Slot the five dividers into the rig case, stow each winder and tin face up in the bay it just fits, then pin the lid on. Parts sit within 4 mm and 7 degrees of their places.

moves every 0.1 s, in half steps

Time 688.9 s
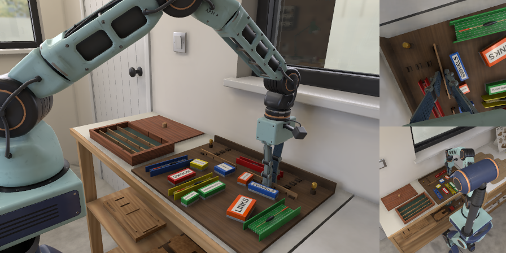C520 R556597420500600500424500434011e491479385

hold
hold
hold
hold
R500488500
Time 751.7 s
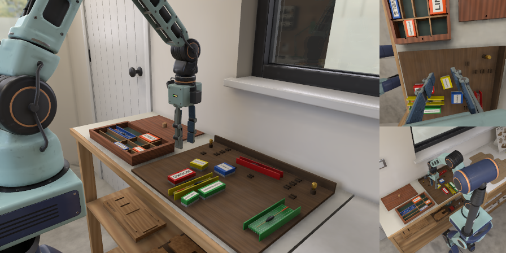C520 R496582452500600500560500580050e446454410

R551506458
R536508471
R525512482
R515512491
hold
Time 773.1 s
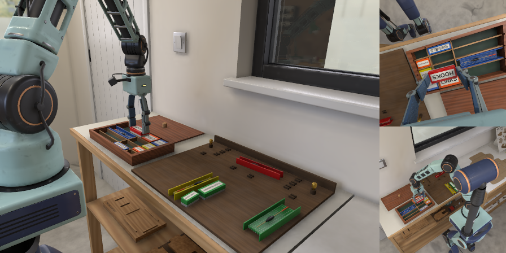C520 R451581484500600500433500574078e435455417

R489522515
R496514506
hold
hold
hold
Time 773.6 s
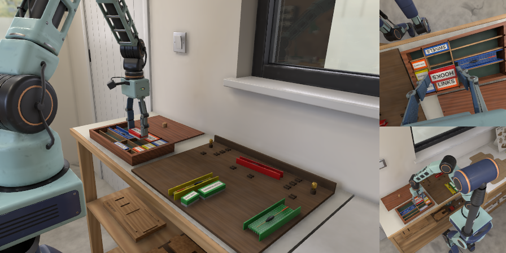C520 R450584485500600501433499574078e435456419

R500506498
R500512496500498502500
R500514498
R500512500
R500510500
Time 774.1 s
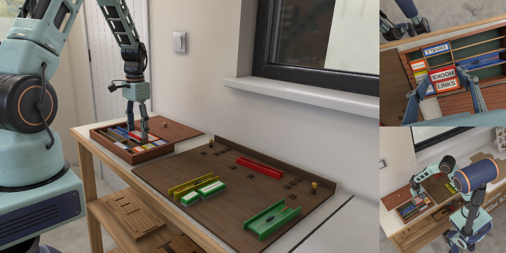C520 R450587484499600500432499573078e436457420

R500512498
R500514498
R500516500
R500516502
R500516500
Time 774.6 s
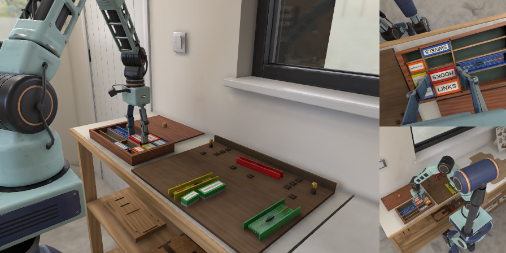C520 R450590484499600500432499573078e437459422

R500510500
R500504500
hold
hold
R500500500498500500510
R500500500498500500508
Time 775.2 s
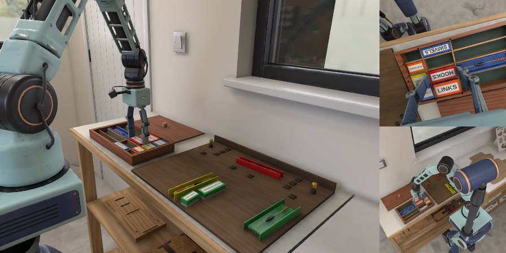C520 R450592484499600500432499573080e437460423

hold
hold
R500494500
R500482500
R504468494
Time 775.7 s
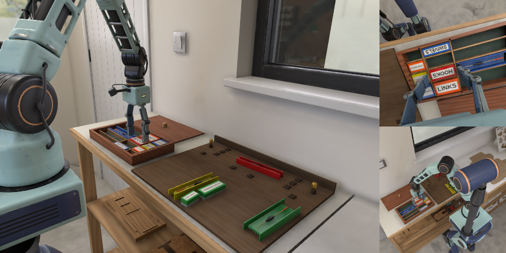C520 R450590484499600500432500573086e437459422

R513460485
R528464468
R546474449500502500500
R561484438
R569494429
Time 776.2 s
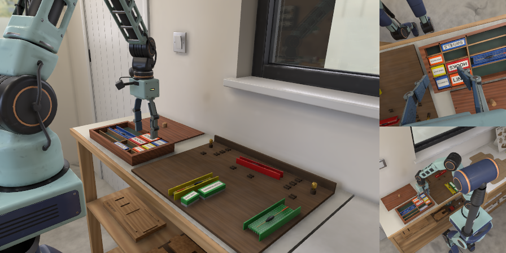C520 R461582472499600500433499574086e438453412

R570500425500500500496
R570500425
R570498425498502500493
R572500425
R572502425498502500496
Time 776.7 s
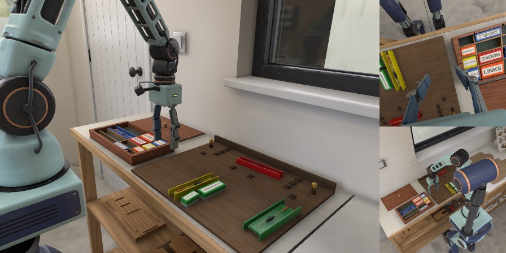C520 R480582451499600500433499575076e444449402

R572500425
R570500425498502500495
R570500425
R572500425500502498496
R572500423500502498500
